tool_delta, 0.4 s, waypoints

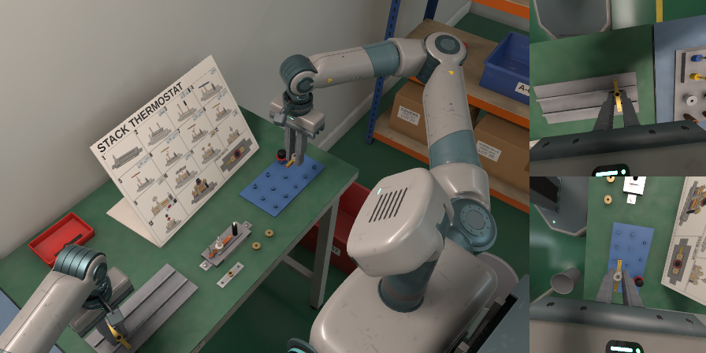R 70 922 895, 0 100 0, -78 0 63, 18. L -323 1002 459, 0 100 -1, -63 0 -78, 17. Base. Camera 1026, -1 74 67, 100 1 0

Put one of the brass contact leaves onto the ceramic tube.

R500500500500500500491 L500499473500500504492 B500500500
